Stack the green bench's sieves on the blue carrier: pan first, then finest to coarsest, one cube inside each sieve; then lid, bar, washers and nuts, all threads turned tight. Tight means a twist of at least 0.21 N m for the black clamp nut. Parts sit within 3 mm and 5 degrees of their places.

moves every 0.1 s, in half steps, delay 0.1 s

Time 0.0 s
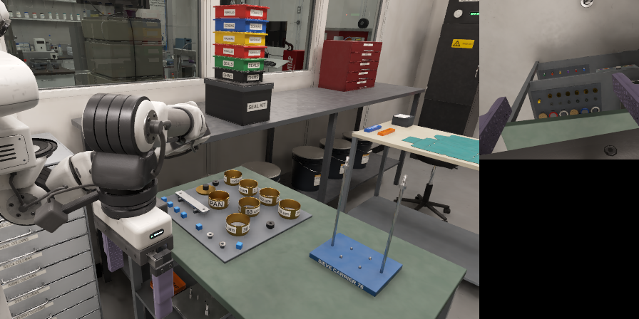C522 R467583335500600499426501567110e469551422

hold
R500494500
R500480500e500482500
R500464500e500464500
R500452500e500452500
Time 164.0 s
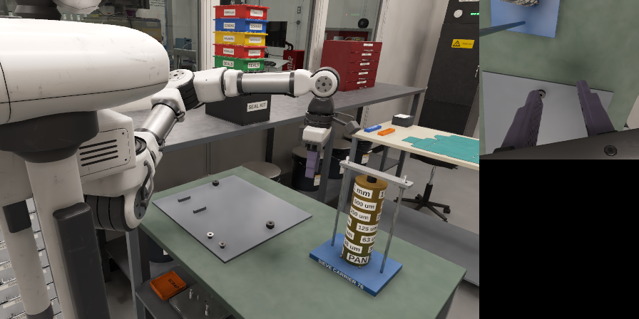C522 R546585441500600500460500408038e458537460

R415572510500468500500
R415572510499468501500
R415572507499468501500
R415572507500468500500
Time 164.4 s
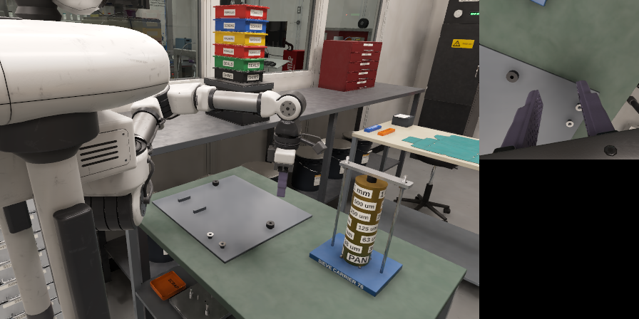C522 R528600443500600500482500402038e440546465

R415572510500468500500
R415572510500468500500
R415572507499468501500
R418570507499468501500
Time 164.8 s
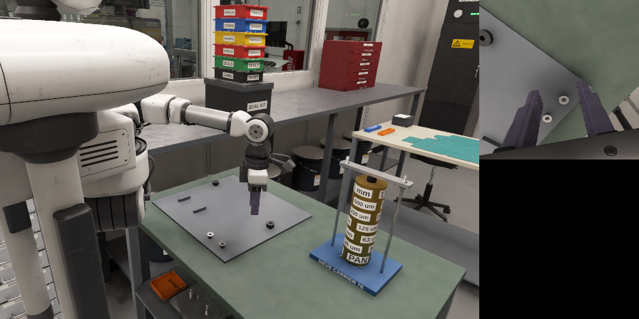C522 R510615445500600500506500400038e422551464

R420570507500470500500
R430566506500474500500
R450558505500480500500e451530485
R473544503500488500500e475526493
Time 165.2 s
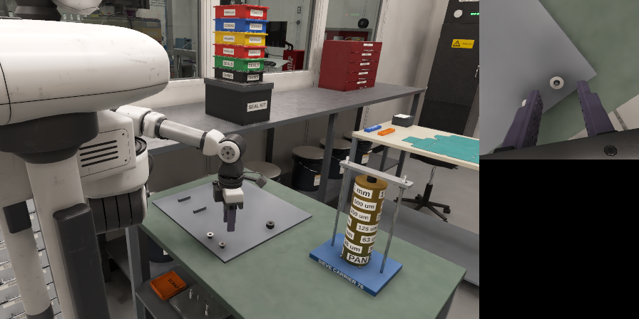C522 R494630446500600500527500404038e406556460

R489524499
hold
hold
hold
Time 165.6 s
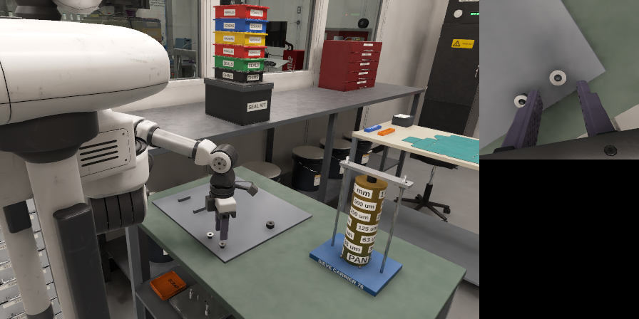C522 R490636446500600500532500405038e402560459

R503522503500500500492
R506544503
R504548502
R503538500
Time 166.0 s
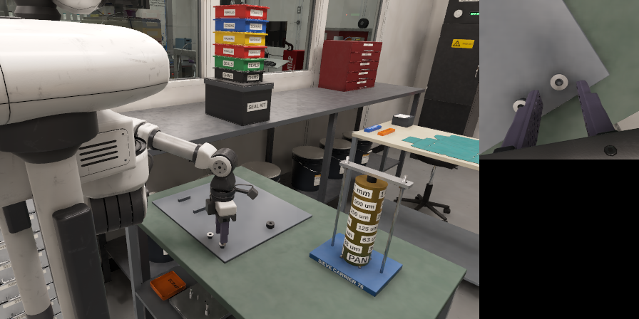C522 R491640446500600500532500405038e403562459

R500520500
hold
hold
hold
hold
